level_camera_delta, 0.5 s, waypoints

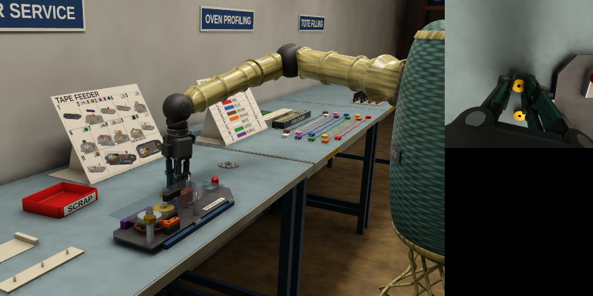R -127 465 1339, 0 100 0, 68 0 -74, 22. Base. Camera 488, 0 25 97, 100 -2 0

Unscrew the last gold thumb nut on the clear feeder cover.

R500496499500500500510 B500500500
